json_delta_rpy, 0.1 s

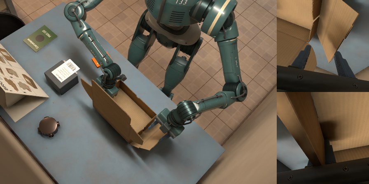R 479 -69 22, 29 -7 -95, 20 98 -1, 9. L 525 251 170, 34 -27 -90, 19 96 -22, 57. Base. Camera 965 318 1359, -42 -18 -89, -55 83 9

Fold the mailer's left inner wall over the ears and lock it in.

{"right": {"grip": 0.07}, "left": {"position": {"x": 10.0, "y": 27.9, "z": -1.5}, "rotation": {"roll": 2.9, "pitch": 0.1, "yaw": 0.0}}}
